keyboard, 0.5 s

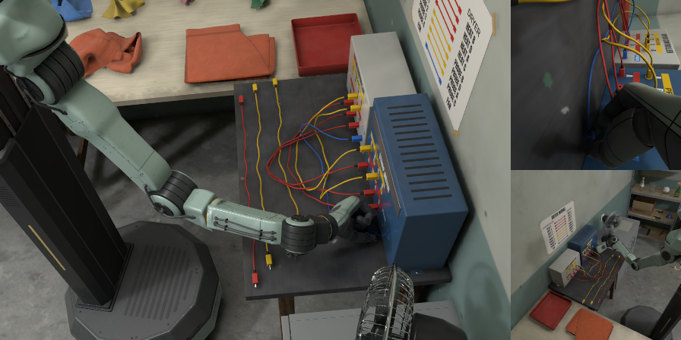R 204 1204 682, 76 64 -14, 18 1 98, 0, tips 19 44 148, 22 71 151, 8 52 81, -13 49 72. Base. Camera 1222, -6 80 60, 100 7 0

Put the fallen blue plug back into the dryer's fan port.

> a12 r19 w4 q6 thumb 0 -8 4 index -2 9 3 middle 0 1 -4 ring 0 1 -3
